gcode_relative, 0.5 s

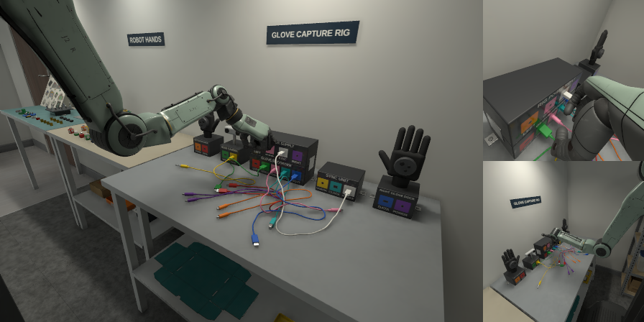R 691 -95 125, 34 8 -94, 32 -95 3, 13, tips 22 34 128, 23 80 130, 8 52 90, -13 48 79. Base. Camera -70 -559 467, 74 53 -40, 59 -81 1

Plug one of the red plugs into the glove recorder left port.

G91 G1 X-25.5 Y2.8 Z21.4 A0.6 B-0.4 C29.8 S13.1
